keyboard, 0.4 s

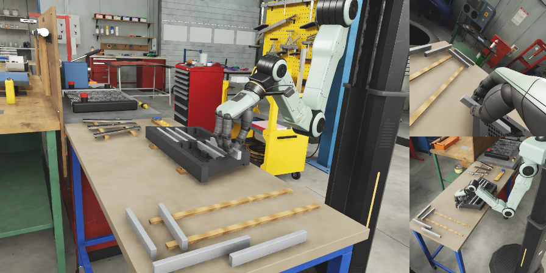R 93 278 876, -5 100 -3, -87 -6 -49, 7, tips 20 41 148, 30 67 150, 7 67 150, -14 51 67. Base. Camera 398, 1 28 96, 100 -5 0

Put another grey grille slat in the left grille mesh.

> d10 f3 w90 x7
